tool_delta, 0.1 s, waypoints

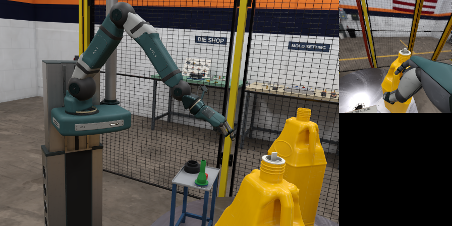R 232 351 1112, 52 79 32, 53 0 -85, 40, tips 16 9 124, 15 84 125, 6 44 74. Base. Camera 1458, 2 24 97, 100 -6 0

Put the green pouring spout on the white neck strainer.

R492435547502501497499t500500500i501500500m500500499
